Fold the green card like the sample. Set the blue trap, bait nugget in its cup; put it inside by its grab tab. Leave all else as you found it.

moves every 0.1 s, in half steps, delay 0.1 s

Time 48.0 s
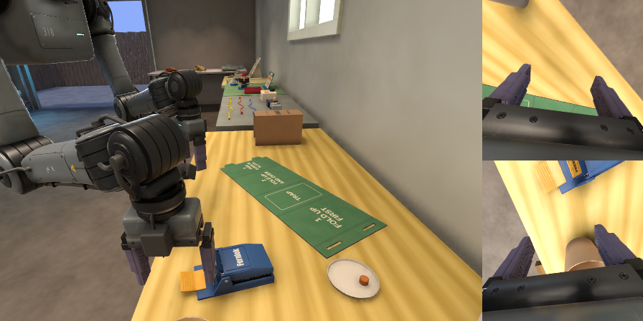C524 R474579321503600503600497497094e396547363 L464573416500600498443501582094e402544476

hold
R500496500 L500496500
R500484500e500484500 L500484500e500484500
R500468500e500466500 L500468500e500466500
R502456501e500456500 L502456499e500456500
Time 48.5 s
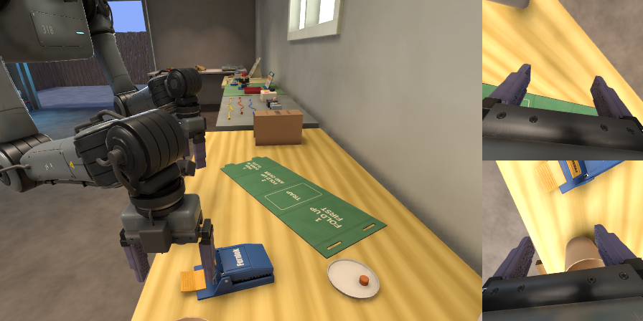C524 R474577321503600503600497497094e396546363 L464571416500600498443501582094e402543476

R500450500e502458499 L500450500e502456499
R500450500e502458499 L500450500e502458499
R500454500e501458498 L500454500e502458501
R500460500e500458500 L500460500e500458500
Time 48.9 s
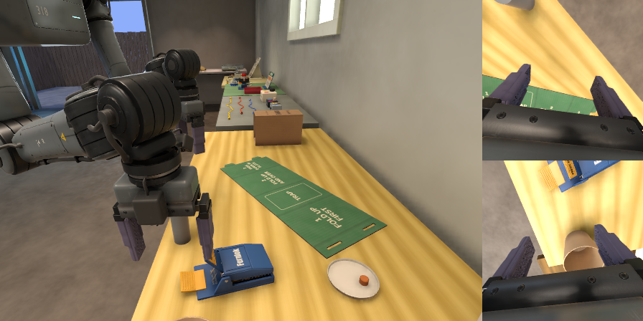C524 R474566321503600503600497497094e396537362 L465560416500600498443501582094e402533476

R500462500e500458500 L500462500e500458500
R500460500e500458500 L500460500e500458500
R500458500e500458500 L500458500e500458500
R500460500e500458500 L500462500e498460501
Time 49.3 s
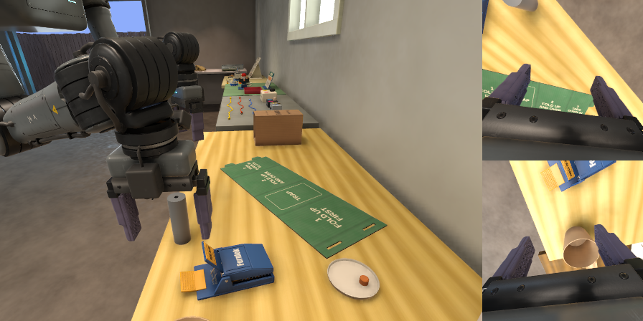C524 R474557321503600503600497497094e396528362 L465551416500600498443501582094e402524476

R500472500e498460501 L500472500e496462501
R500488500e498476501 L499486502e496476501
hold
hold
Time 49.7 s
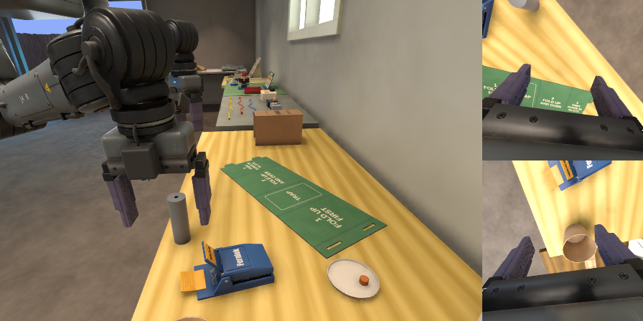C524 R474552321503600503600497497094e396520363 L465546416500600498443501582094e402516476

hold
L501498498
hold
hold
Re507500512
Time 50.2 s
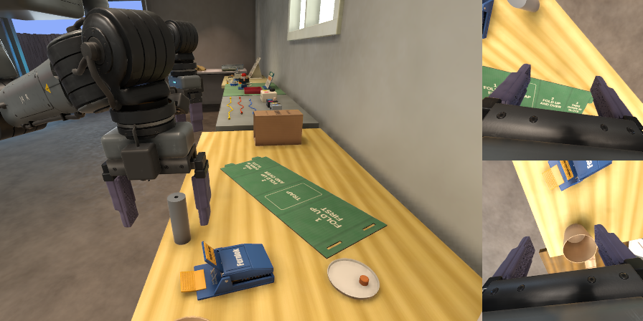C524 R474552321503600503600497497094e396520363 L464546416500600498443501582094e402516476

hold
R494500505500496500460e500500515 L498500499501504498500
R485504508496490499460 L494504494503512497500
R480508519494482498460 L486510490502520492500
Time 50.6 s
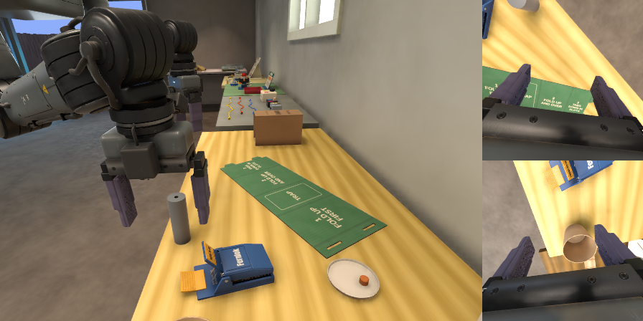C524 R474552321503600503600497498094e397520365 L464546416500600498444501583094e402516476

R477510528495476496500 L480512483502528488500
R475512534494472494460 L479512481500532487500
R474512536494470494466 L479512481498532487500
R476512537494470494500 L479512481496532486500
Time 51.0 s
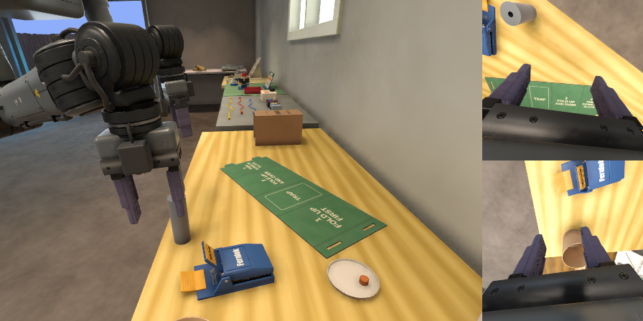C524 R468554328507600498598494518048e389521370 L460549412509600499464505593094e400517479

R478512537494472492500 L479514479496532486500
R476512537496472493500 L479514479496534484500
R476512537495470494500 L477512478496534484500
R477510539494470494500 L479512479496532486500
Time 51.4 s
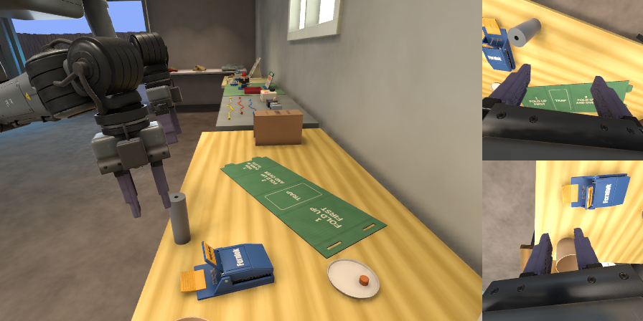C524 R463557336513599496591490539036e378522376 L455552407519598492490510599094e396519483

R477510539494472492500 L478512476496532486500
R478512537494472492500 L477512478496532486500
R477512539494470494500 L477512478494532486500
R476512537494470494500 L478512476494532486500
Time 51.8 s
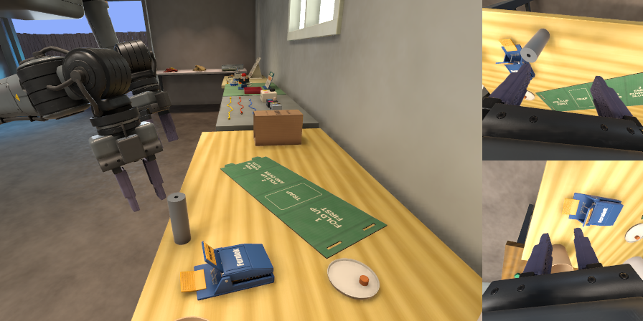C524 R458559345519598494580488559036e367520380 L451554403527595484515512598094e393520488

R476512537496472493500 L478512476496534486500
R478510537496472493500 L480512477496534486500
R477510535496470493500 L477512478494532486500
R476510530494470492500 L475512478494532486500
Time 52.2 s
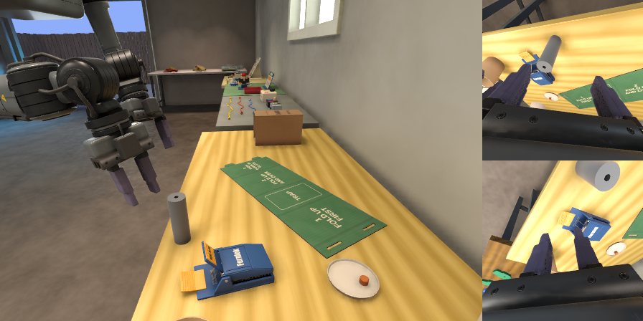C524 R454561352525597495566487574036e355518381 L446557398531592474538513592094e392520494

R477510528494472492500 L477512478496532486500
R476510524496472493500 L476512476496532486500
R474510523496470493500e464484495 L475512478494534486500
R473510521498470493500e464484493 L477512480494534486500
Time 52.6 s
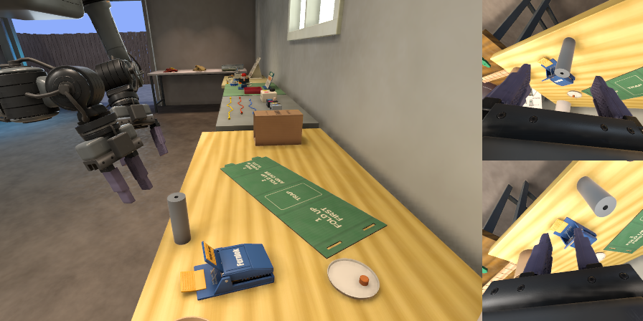C524 R448564359532595498545487589036e344514378 L440560392533586462563510577094e395520499

R472508510496470493500e468482503 L474510475494532486500
R472506502499472491500e474484511 L476510476496532486500
R470506495499472491500e480488498 L475512480496532486500
R467504484500470492500e482492478 L475512478493534488500
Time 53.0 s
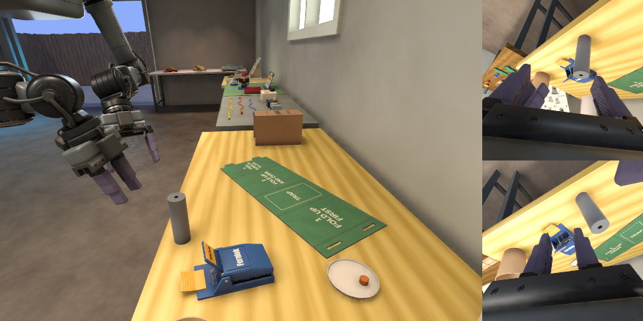C524 R441565360538593504523487596036e337510377 L435562388531581451581504559094e399518503

R465504477500470492500 L474512477493534489500
R468502475500474492500 L475510478492530491500
R474502482502480494500 L480508483492524493500
R483502488501486496500 L488504490495514496500
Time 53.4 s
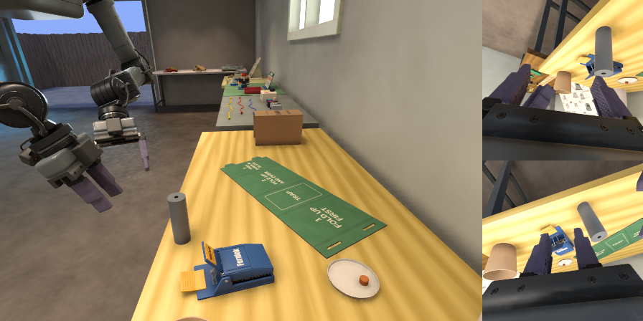C524 R434566356542590512502487599036e332508371 L429565383524576439593500538094e402517505

L495502496498506499500
hold
L502500501
hold
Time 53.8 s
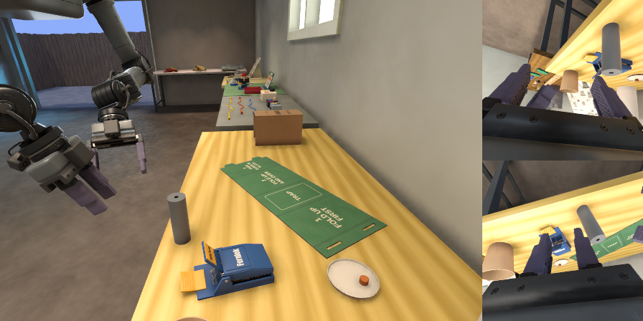C524 R433566355542590514497486599036e330507368 L428565382522575437594500533094e402517505

hold
hold
B504500501
B512499503
B521499505
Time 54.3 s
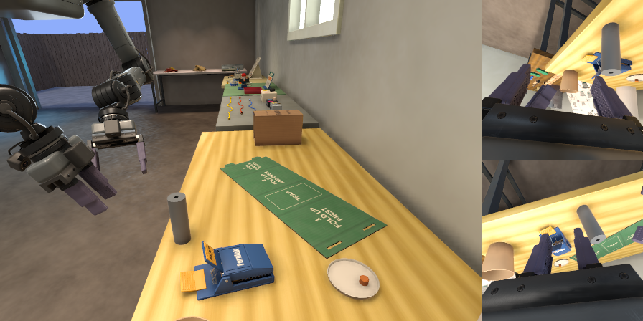C524 R433566355542590514497486599036e331507368 L428565382522575437594500533094e403517505

B529498506
B537498508
B544498510
B550497511
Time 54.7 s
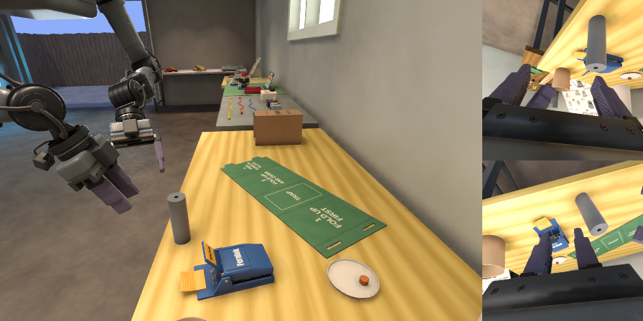C524 R444566356542590514496486599036e344507367 L439565382523575438594500535094e414517506

B555497512
B560497514
B564497515
B567496515
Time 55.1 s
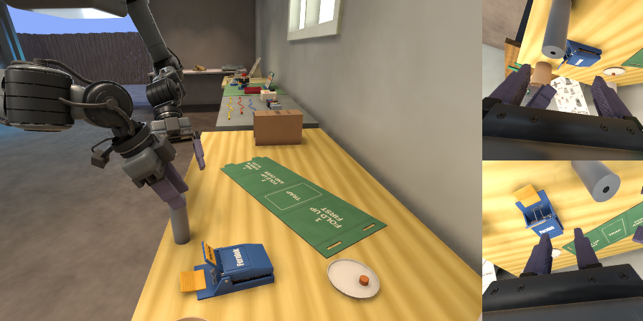C524 R473566358541590516492486599036e371507365 L467565385526574438592500539094e435517507

B569496515
B570497516
B570497516
B568497515
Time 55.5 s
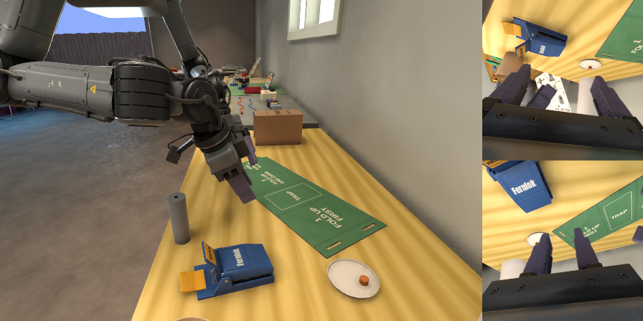C524 R503566362541590518488486598036e404507365 L496565388528574440590500543094e461517509

B565497514
B562497514
B558497513
B553497512
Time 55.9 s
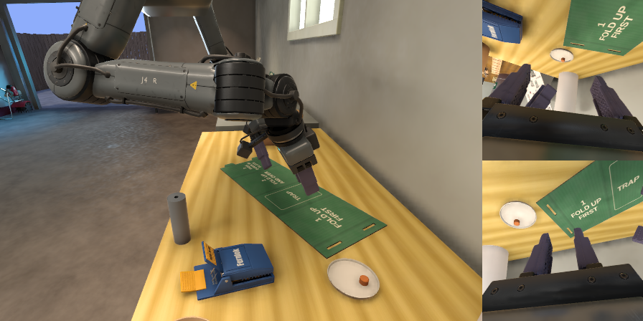C524 R539566369540590520483486597036e436507366 L531565395531575441588500547094e487517513

B546497511
B539498509
B532498507
B524498505
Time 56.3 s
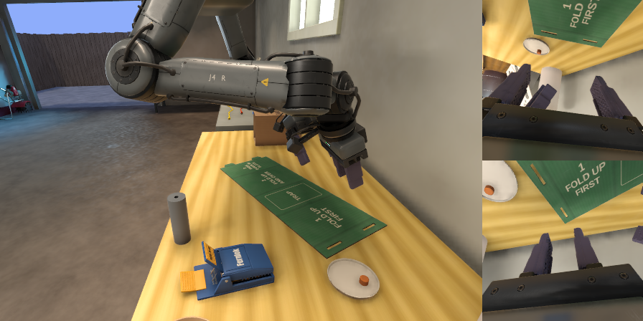C524 R560566374539590521480486597036e459507368 L551565399533574442587500550094e505517516

B516499504
B508500502
hold
hold
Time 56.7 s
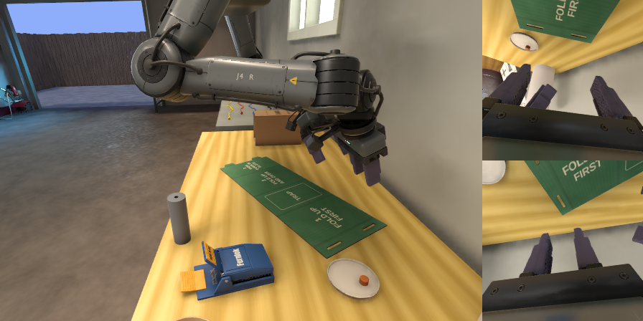C524 R571566376539590522478486597036e468507369 L561565402534575443586500551094e511517518

hold
hold
R491540495 L491542495
R479582487500502500500 L481586488500502500500
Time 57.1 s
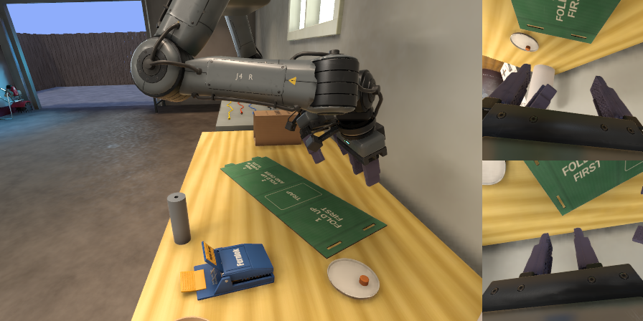C524 R570566376539590522478486597036e467507369 L561565402534575443586500551094e511517518

R471600485500504500500 L473604485
R478590485500504500500 L479594487500502500500
R486556491 L488556492
L496518499
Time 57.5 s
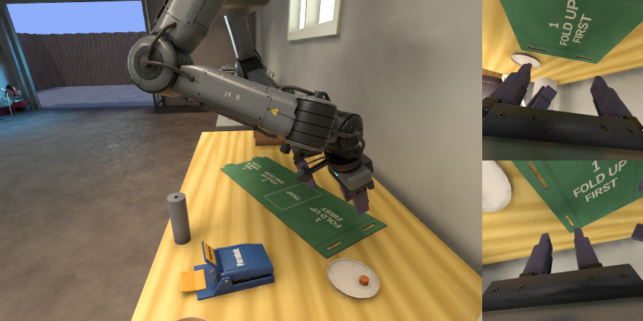C524 R566585373539590521480486597036e465505374 L556585399533575442587500550094e509518513

hold
hold
L504518495
L507540492
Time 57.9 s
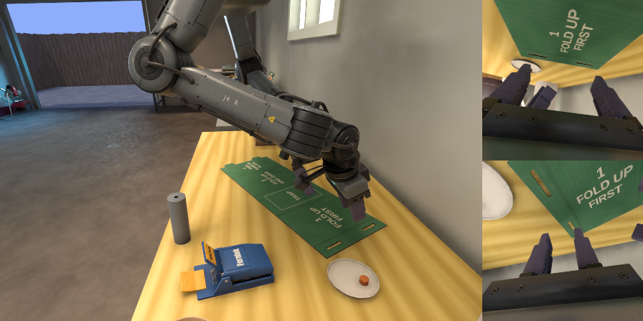C524 R565588373539590521480486597036e465505374 L556587399533575442587500550094e509518512

R501500498 L509560486498502499500
L511570485e514500454
L510562488
L506546494
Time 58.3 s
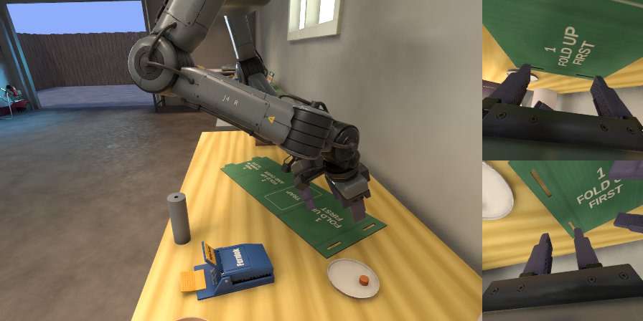C524 R565588373539590521480486597036e465505374 L558599396533574441587500549094e510519504

L501536498
R500502500 L500526500500502500500
R501516502 L503516505502512501500
R503530503 L502516513502522501500
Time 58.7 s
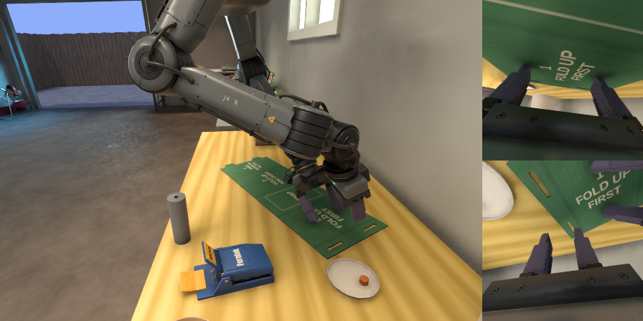C524 R565588373539590521480486597036e465505374 L559606395533573441587500549094e511519499

R505536506498500499500 L504518520504528501500
R505538506 L504518522504530501500
R504538507498500499500 L501518523504532501500
R503534505 L502518521504530501500
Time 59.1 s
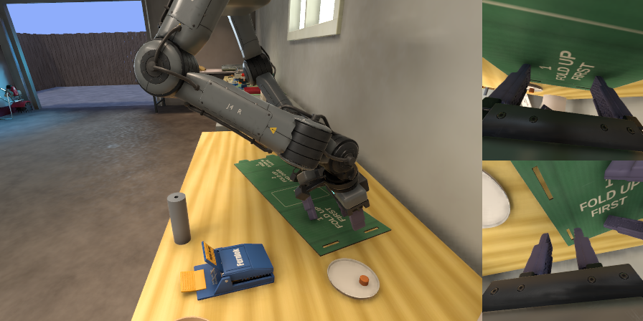C524 R566595374539590520480487597036e467507374 L560606396523573435594500533094e517517501

R501520502 L499518516506520502500
R499506502 L496518513506510502500
hold
R498500501
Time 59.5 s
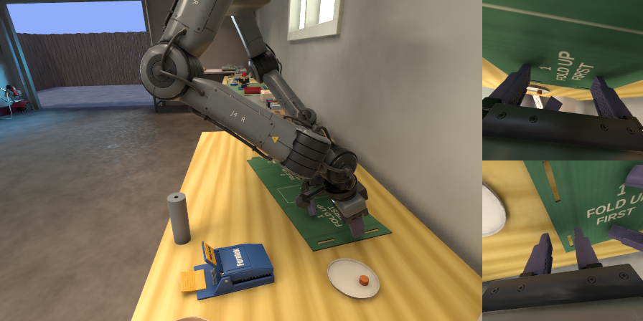C524 R567600374540590519480488597036e469508375 L561606397514573433598500521094e522515501

hold
hold
R498500501
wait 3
R508520502499494502500 L496520505
R516540503499488502500 L500522500504500501500
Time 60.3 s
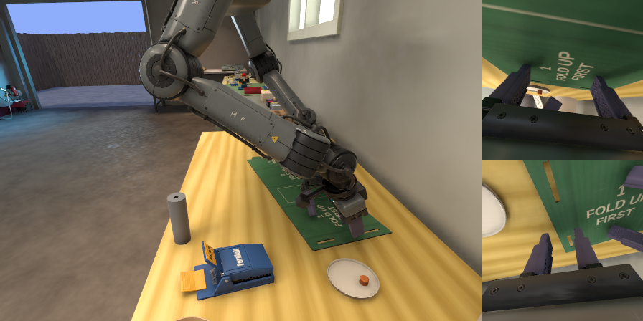C524 R567600374539590520480488597036e469508375 L561606397514573433598500521094e522515501

R514536502
R501526502500496500500 L498522501
R497514510
R496506513
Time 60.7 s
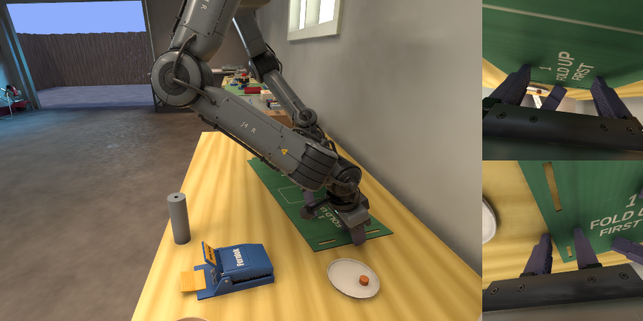C524 R569607375538590522475488596035e474511372 L562606397515573433598500521094e522515500

R492506527
R488504540e490498526
R488498540
R488492538508498502500
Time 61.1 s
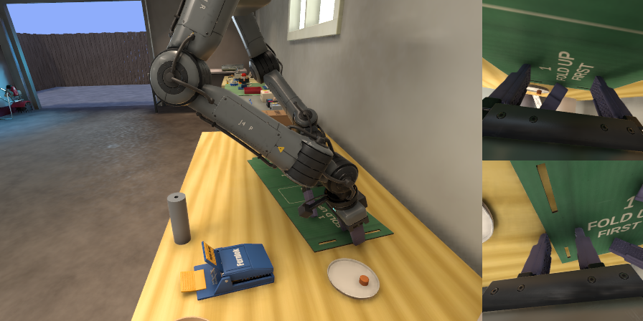C524 R569607376539590518476491597039e473511374 L562606397514573433598500521094e522515500

R489484534512498502500
R489478536514498502500 L497522497502500501500
R489476543515498505507
R488478546515498505500
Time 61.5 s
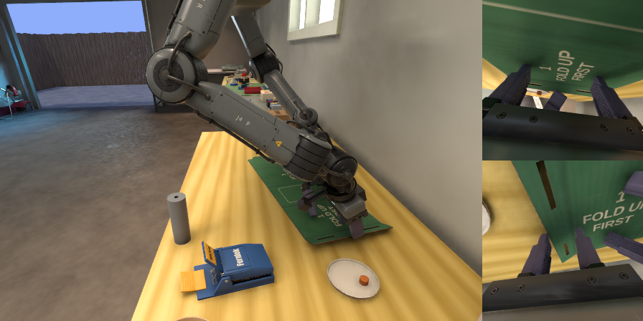C524 R568603378538590520476489596039e471510376 L562606397514574434598500521094e522515501

R487484550518498503500
R485492550518498503500
R485500550517498505500
R487508548517498505500
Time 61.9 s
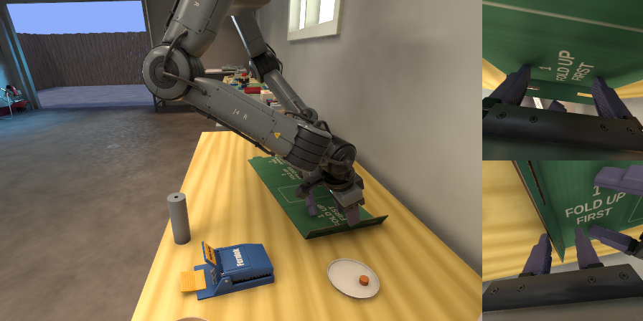C524 R567597383537589526476482595037e469508377 L562606397514574434598500521094e522515501

R490518541518498503500
R491524531518498503500
R494530521515500505500
R495532515511500504500
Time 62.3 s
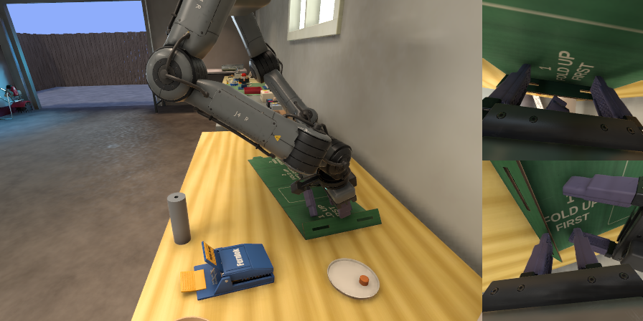C524 R565598391535587535475472593035e470509378 L562606397514573433598500521094e523515500

R493532515508500502500
R495528511506500502500
R496518505504500501500
R498506501
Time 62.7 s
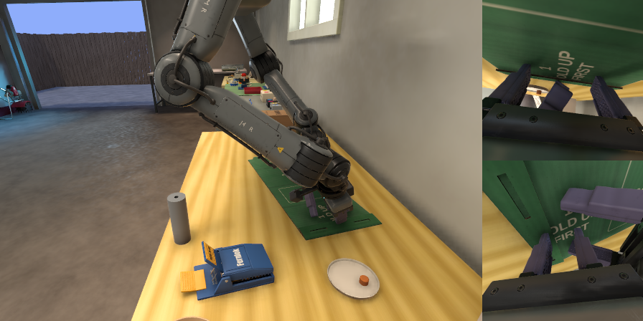C524 R564604394533585541476466591036e473511378 L562606397514573433598500521094e523515500

R499486498494500498500
R501466490484500497522
R503464482478500495500
R505478476477500493500
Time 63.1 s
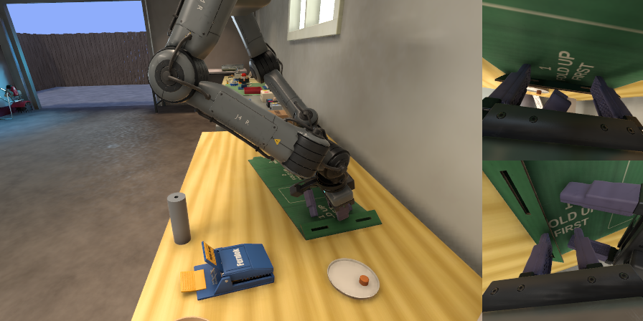C524 R565600392534588534475474593036e471510378 L562606397514573433598500521094e523515500

R505502470477500493500
R505520470481500494500e496496505
R504516480
R500506492496500499500
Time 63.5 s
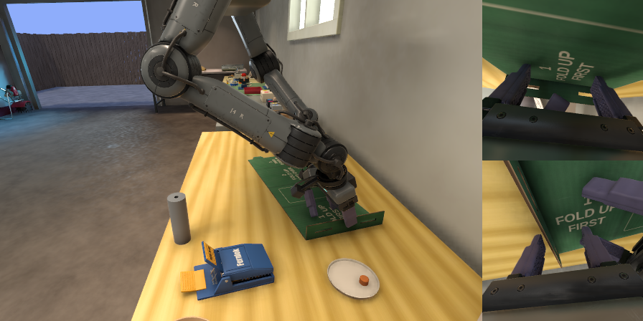C524 R566601387538590521474489596058e467507380 L562606397514573433598500521094e523515500

hold
hold
hold
hold
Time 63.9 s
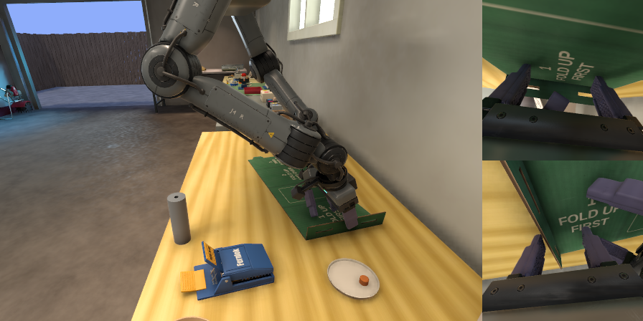C524 R566601386539590520474490596058e467507380 L562606397514573433598500521094e523514500

R501508498 L495502503504496501500
R502516499500502500500 L495484509504492501500
R502516501 L492478533
R502512501 L487484563e488498574
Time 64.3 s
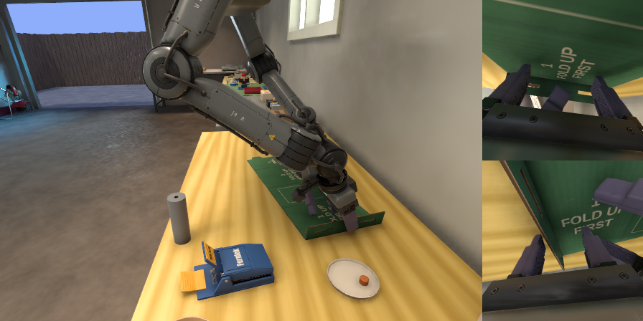C524 R567603386539590520475490596058e468508380 L561604398516574434597500524094e521515502

R500510500 L480494586500498500500e484494587
R499510502 L476500593
R499508502 L475502595
R500508500 L475502595
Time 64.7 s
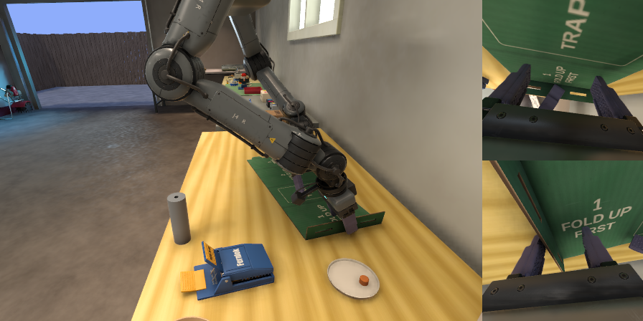C524 R567605386539590520475490596058e469509380 L557603417517574435597500525094e517514520

R500508500 L475502595
R499506502 L477504589
R499506502 L482512566
R499508502 L488520538
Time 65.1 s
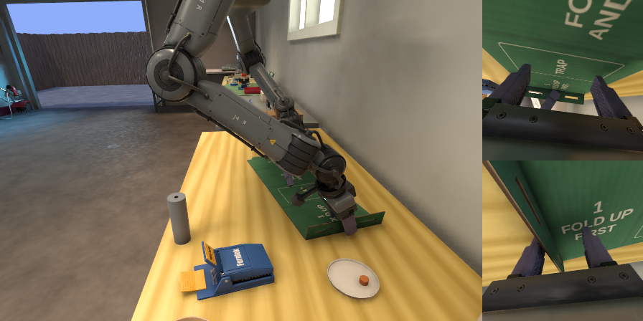C524 R567606386539590520475490596058e470509380 L552603437517574435597500525094e511510536

R500506500 L495526515
R499506502 L498526506
R498506506 L499520502
R496506511
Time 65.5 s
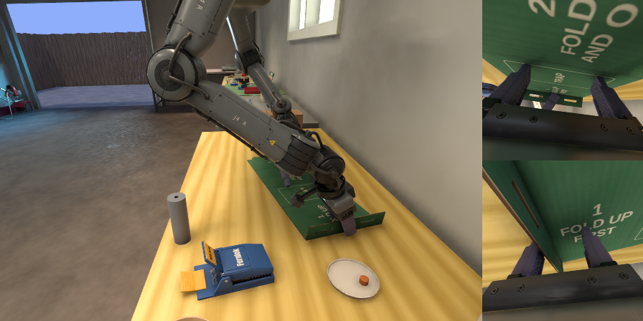C524 R567607386539590519475490596058e470509380 L551606440517573434597500525094e509510538

R497506518
R495502524
R494492521
R496480511506500502500
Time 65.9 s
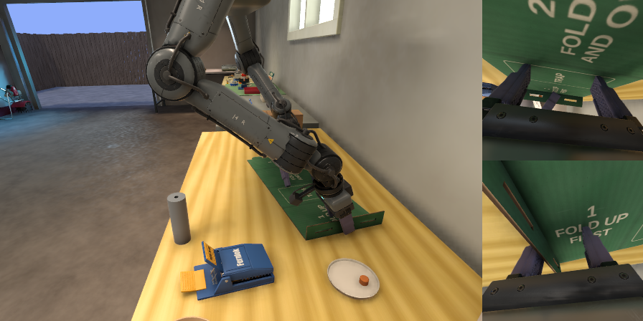C524 R566607388539590518475491597058e469509381 L551606440517573434597500525094e509510538

R496466511
R495456515506498502500
R494446521506498502500e479486485
R494436527508500502500e477482480 Le511502491
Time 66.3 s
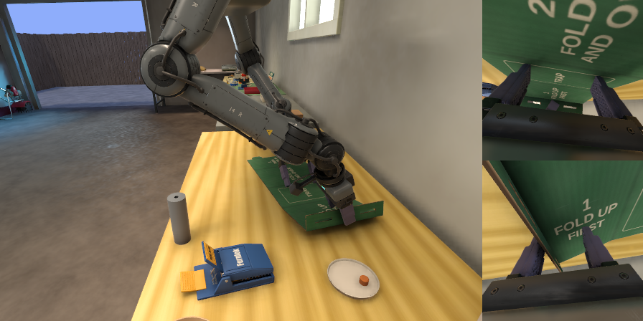C524 R566600389538590520475490596059e467507381 L551606440517573434597500525094e509510538

R490430539508500500500e474480496
R487428548508498500500e473478492
R485430562508498502500e475478486
R481436574510498503500e474478502
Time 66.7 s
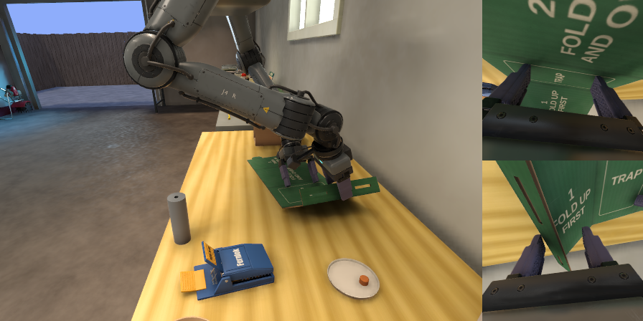C524 R564583397537590523476486596058e461502378 L551606440517573434597500525094e510509539

R479446581510500501500e474478517
R479456590510500501500e480484496
R477470595510498501500e489490495
R476484597510498501500
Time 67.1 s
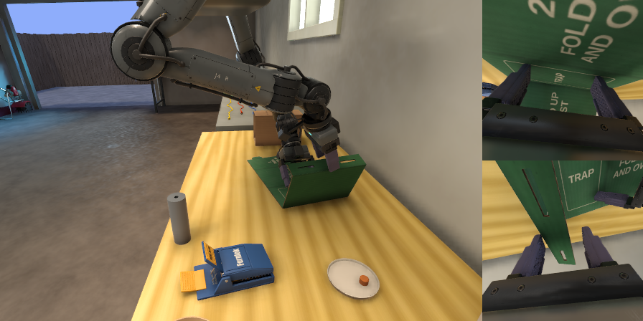C524 R559572413536589527476481595058e455498378 L551606440517573434597500525094e510509539

R478500600510500501500e504504507
R479514596508500500500e516516496
R479528588508498500500e519518508
R485532571e521520500
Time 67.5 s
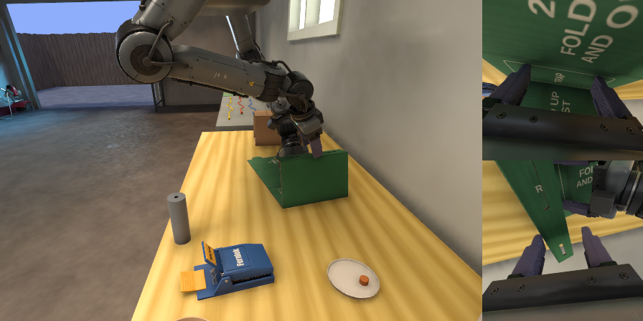C524 R554571433535588532476475594057e456498379 L551606440517573434597500525094e510509538

R501512511e520516469 L497520503
R514486448498500499500e506502452
R522478415494500498500
R524486409494500498500
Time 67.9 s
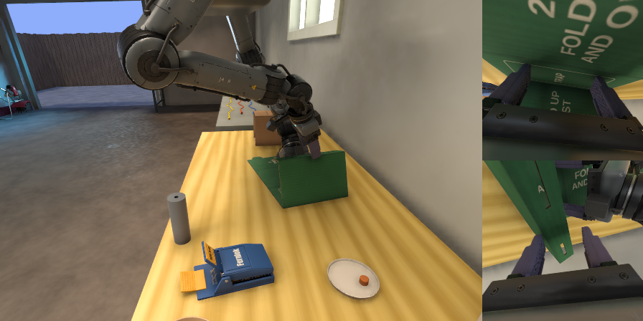C524 R554572434535588532476475594058e459500374 L551606440517573434597500525094e510509539

R524498409494500498500
R521510412494500498500
R519516418496500499500
R520514427496498499500 L497518503
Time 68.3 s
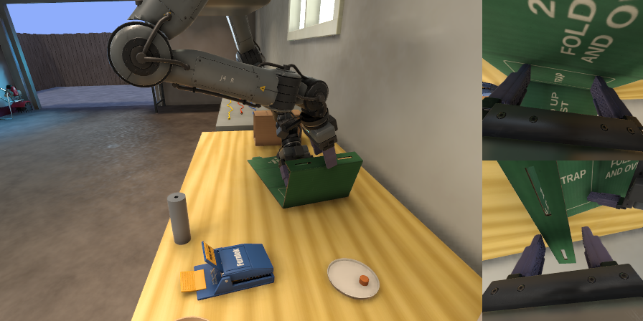C524 R559571414537589528476480595058e458499366 L551606440517573434597500525094e510509538

R522492450499490498500 L497506510505492504500
R520466475501482496503 L497492516505482506460
R520452498504474495500 L495472522502474507460
R519452514504468493500 L500458527501468509460
